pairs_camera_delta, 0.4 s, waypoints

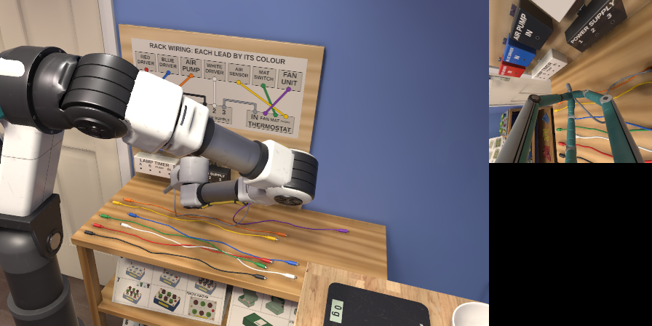R -242 76 1347, -36 19 91, 13 98 -15, 0, tips 0 0 199, 5 4 201, -5 5 201. Base. Camera 1629, 4 -87 -50

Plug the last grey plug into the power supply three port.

position x=+96 y=+25 z=+10 rotation rx=+7.4 ry=+20.3 rz=+8.2 grip=+61 thumb thumb_x=+0 thumb_y=+30 thumb_z=-16 index index_x=-40 index_y=-24 index_z=-25 middle middle_x=+41 middle_y=-25 middle_z=-26 | base forward=+0 left=+0 turn_left=+0.0
